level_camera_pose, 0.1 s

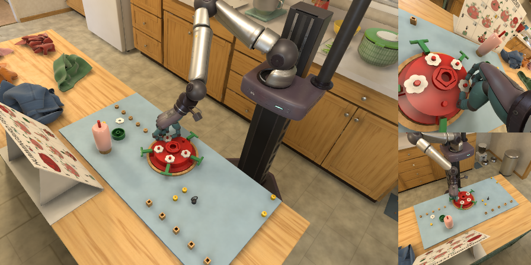R -59 794 743, 1 100 -4, -94 -1 -34, 21, tips 17 22 107, 17 70 108, 6 45 63, -10 42 56, -22 42 51. Base. Camera 843, 6 71 71, 100 -9 0
R485698436501600496406499466021t500500500i500500500m500500500r500500500l500500500 B500500500

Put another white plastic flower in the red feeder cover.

R485698436501600496406499466028t499494500i499506499m500499506r500498503l500499501
